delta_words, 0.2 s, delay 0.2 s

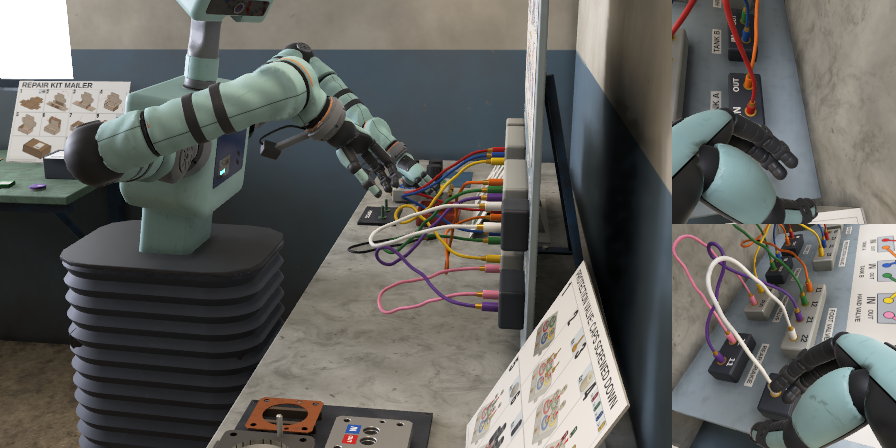R 61 312 1267, 53 79 -31, 51 0 86, 27, tips 13 19 105, 18 59 105, 3 59 105. L 218 541 2095, 59 78 18, -41 11 91, 28, tips 12 -19 104, 18 -59 106, 4 -59 106. Base. Camera 659, 0 28 96, 100 2 0

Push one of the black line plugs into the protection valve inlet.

R right 0 open 1t500500500i500500500m500501500 L left 4 down 60 away 22 tipnear 1 ccw 5 tipright 1 close 1t500501500i500499500m500500500 B500500500
